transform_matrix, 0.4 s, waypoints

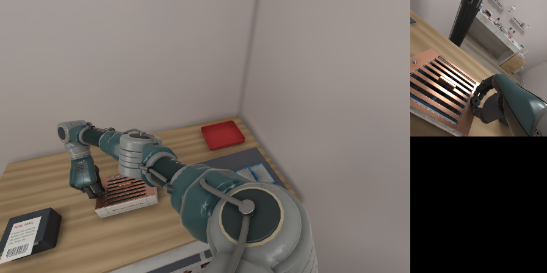R 588 -238 82, -1 1 -100, -68 73 1, 18, tips 14 29 124, 24 63 125, 7 62 125, -10 43 56, -22 42 50. Base. Head -64 44. Camera 89 -78 693, 31 -65 -69, -90 -43 0
matrix: -0.735 -0.678 -0.011 0.588 -0.679 0.735 0.006 -0.238 0.004 0.012 -1.000 0.082; gripper: 0.018; thumb: 0.014 0.029 0.124; index: 0.024 0.063 0.125; middle: 0.007 0.062 0.125; ring: -0.010 0.043 0.056; little: -0.022 0.042 0.050
base: 0.000 0.000 0.000
head: -1.125 0.764

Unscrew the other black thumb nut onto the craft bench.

matrix: -0.931 -0.366 -0.008 0.589 -0.366 0.931 -0.009 -0.240 0.011 -0.006 -1.000 0.082; gripper: 0.024; thumb: 0.014 0.026 0.123; index: 0.023 0.067 0.125; middle: 0.007 0.065 0.125; ring: -0.010 0.043 0.055; little: -0.021 0.041 0.051
